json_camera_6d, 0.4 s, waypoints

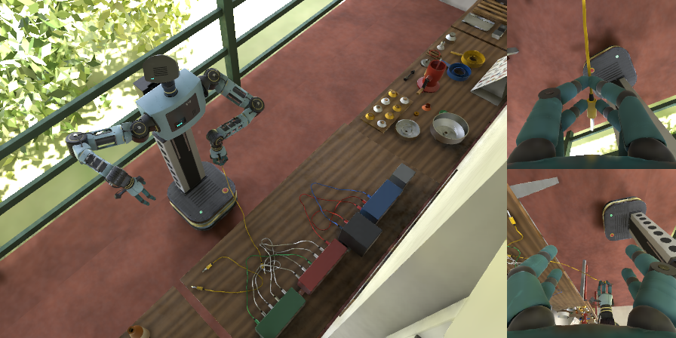R -507 112 1677, 26 37 89, -58 -68 45, 89, tips 19 -52 131, 19 52 131, -19 52 131, -19 -52 131. L -188 -44 2012, 4 52 85, -96 25 -11, 0, tips 19 1 131, 19 -9 132, -19 -12 130, -19 12 131. Base. Camera 2594, -5 -53 -85
{"right": {"position": [-0.507, 0.112, 1.677], "rotation": [-0.771, 0.636, -0.039, -0.580, -0.676, 0.454], "gripper": 0.089, "thumb": [0.019, -0.052, 0.131], "index": [0.019, 0.052, 0.131], "middle": [-0.019, 0.052, 0.131], "ring": [-0.019, -0.052, 0.131]}, "left": {"position": [-0.188, -0.044, 2.012], "rotation": [0.271, 0.813, -0.515, -0.962, 0.253, -0.106], "gripper": 0.000, "thumb": [0.019, 0.001, 0.131], "index": [0.019, -0.009, 0.132], "middle": [-0.019, -0.012, 0.130], "ring": [-0.019, 0.012, 0.131]}, "base": [0.000, 0.000, 0.000]}

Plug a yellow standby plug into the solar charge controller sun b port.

{"right": {"position": [-0.507, 0.112, 1.677], "rotation": [-0.771, 0.635, -0.039, -0.580, -0.676, 0.454], "gripper": 0.089, "thumb": [0.019, -0.052, 0.131], "index": [0.019, 0.053, 0.131], "middle": [-0.019, 0.052, 0.131], "ring": [-0.019, -0.052, 0.131]}, "left": {"position": [-0.188, -0.044, 2.012], "rotation": [0.271, 0.813, -0.516, -0.962, 0.253, -0.106], "gripper": 0.000, "thumb": [0.019, -0.020, 0.117], "index": [0.019, 0.025, 0.110], "middle": [-0.019, 0.018, 0.113], "ring": [-0.019, -0.018, 0.113]}, "base": [-0.027, 0.047, 0.002]}
